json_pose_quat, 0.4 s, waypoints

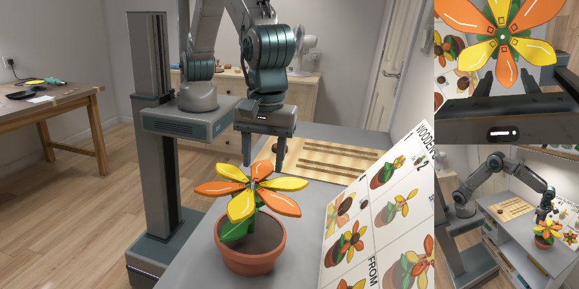R 436 -458 187, 1 5 -100, -100 -1 -1, 54. Base. Camera 554 -963 460, -36 84 -41, 92 40 0
{"arm": {"position": [0.436, -0.458, 0.187], "rotation": [0.020, -0.711, 0.703, 0.013], "gripper": 0.054}, "base": [0.000, 0.000, 0.000]}

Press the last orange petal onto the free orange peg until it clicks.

{"arm": {"position": [0.436, -0.493, 0.196], "rotation": [0.008, -0.712, 0.703, 0.001], "gripper": 0.021}}
